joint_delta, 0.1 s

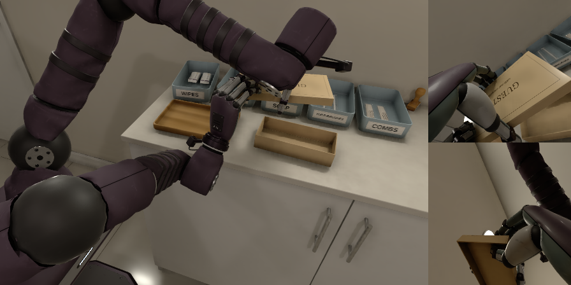R joints -38 78 31 85 -41 -89 -33, 440 493 194, 42 87 25, -23 -17 96, 0, tips 15 34 139, 21 48 141, 4 46 140, -12 45 136, -27 46 121. L joints 45 19 47 98 -82 100 115, 517 528 178, -13 26 -96, 16 -95 -28, 114, tips 15 22 138, 21 -109 140, 4 -108 140, -13 -109 136, -27 -100 123. Torso joints 405. Camera 555 -124 516, -24 74 -63, 95 33 2

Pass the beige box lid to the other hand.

R500500500500500500500500t500498500i500502500m500502500r500502500l500502500 L500500500499500501500486t500492502i500507501m500504500r500502501l500495497
